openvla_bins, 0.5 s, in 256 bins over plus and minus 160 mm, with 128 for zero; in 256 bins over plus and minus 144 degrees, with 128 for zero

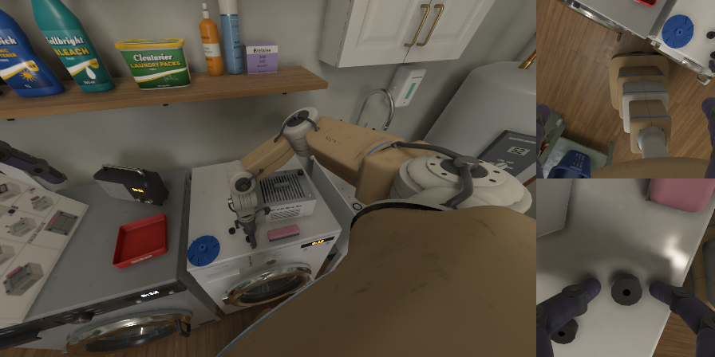R -71 224 675, -1 72 70, 44 63 -64, 41, tips 0 -30 146, 0 28 146. L -338 32 198, 0 72 70, 71 -49 51, 126, tips 0 75 146, 0 -74 147. Base. Head -45 44. Camera 647, 0 -72 -70

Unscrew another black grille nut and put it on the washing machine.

130 100 103 128 130 130 37 128 131 128 128 124 128 128 128 128 128 128 128 255 128 128 128 128 128 128 128 128 128 128 128
